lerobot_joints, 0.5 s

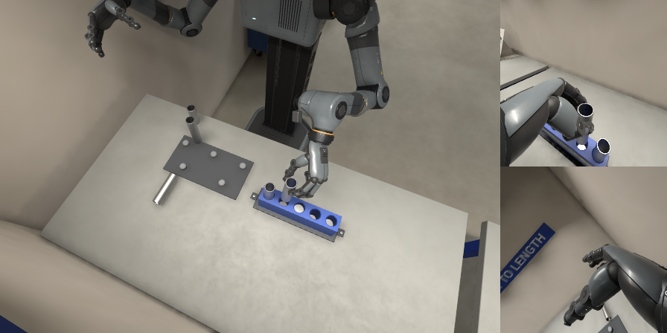R joints 3 31 40 124 -105 67 -116, 499 -303 416, 52 84 -14, 85 -53 -5, 96, tips 17 -13 122, 29 106 123, 6 107 125, -18 107 121. L joints 14 37 -10 123 13 -82 92, 612 272 227, 49 -42 -77, -65 -76 0, 25, tips 17 -25 124, 25 -65 125, 6 -66 125, -14 -43 56. Torso joints 729. Base. Camera 885 301 906, -37 -21 -91, -45 89 -2
{"right_j1.pos": 2.5, "right_j2.pos": 31.3, "right_j3.pos": 40.3, "right_j4.pos": 123.9, "right_j5.pos": -104.7, "right_j6.pos": 66.9, "right_j7.pos": -115.7, "right_grip.pos": 100, "right_thumb_x.pos": 16.8, "right_thumb_y.pos": -12.7, "right_thumb_z.pos": 121.9, "right_index_x.pos": 29.1, "right_index_y.pos": 106.0, "right_index_z.pos": 123.5, "right_middle_x.pos": 5.6, "right_middle_y.pos": 107.0, "right_middle_z.pos": 124.6, "right_ring_x.pos": -18.0, "right_ring_y.pos": 106.8, "right_ring_z.pos": 121.1, "left_j1.pos": 14.0, "left_j2.pos": 36.8, "left_j3.pos": -9.8, "left_j4.pos": 123.3, "left_j5.pos": 12.9, "left_j6.pos": -81.5, "left_j7.pos": 91.6, "left_grip.pos": 26, "left_thumb_x.pos": 16.8, "left_thumb_y.pos": -24.6, "left_thumb_z.pos": 123.5, "left_index_x.pos": 25.2, "left_index_y.pos": -65.3, "left_index_z.pos": 124.6, "left_middle_x.pos": 5.6, "left_middle_y.pos": -66.3, "left_middle_z.pos": 124.5, "left_ring_x.pos": -13.5, "left_ring_y.pos": -42.7, "left_ring_z.pos": 56.3, "t1.pos": 729.2, "forward.pos": 0.0, "left.pos": 0.0, "turn_left.pos": 0.0}

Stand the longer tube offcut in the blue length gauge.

{"right_j1.pos": 2.5, "right_j2.pos": 31.3, "right_j3.pos": 40.3, "right_j4.pos": 123.9, "right_j5.pos": -104.7, "right_j6.pos": 66.9, "right_j7.pos": -115.7, "right_grip.pos": 100, "right_thumb_x.pos": 16.8, "right_thumb_y.pos": -12.7, "right_thumb_z.pos": 121.9, "right_index_x.pos": 29.1, "right_index_y.pos": 105.9, "right_index_z.pos": 123.5, "right_middle_x.pos": 5.6, "right_middle_y.pos": 107.0, "right_middle_z.pos": 124.6, "right_ring_x.pos": -18.0, "right_ring_y.pos": 106.8, "right_ring_z.pos": 121.1, "left_j1.pos": 12.0, "left_j2.pos": 36.0, "left_j3.pos": -11.0, "left_j4.pos": 122.3, "left_j5.pos": 10.1, "left_j6.pos": -79.1, "left_j7.pos": 92.6, "left_grip.pos": 10, "left_thumb_x.pos": 19.2, "left_thumb_y.pos": -42.4, "left_thumb_z.pos": 119.4, "left_index_x.pos": 24.3, "left_index_y.pos": -56.3, "left_index_z.pos": 122.2, "left_middle_x.pos": 5.6, "left_middle_y.pos": -57.2, "left_middle_z.pos": 121.3, "left_ring_x.pos": -13.3, "left_ring_y.pos": -42.8, "left_ring_z.pos": 56.4, "t1.pos": 729.3, "forward.pos": 0.1, "left.pos": 0.0, "turn_left.pos": 0.0}
